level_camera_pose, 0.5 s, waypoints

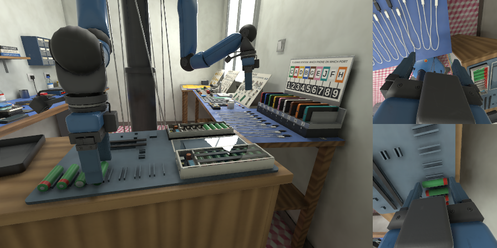R -182 203 312, 0 100 0, 21 0 -98, 71. L 289 94 804, 12 99 -9, -33 -4 -94, 94. Base. Camera 1102, 0 33 94, 100 -1 0
R455551328500600500521500402071 L572524451512599491467496406094 B500500500

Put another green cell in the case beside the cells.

R454552328500600500521500402050
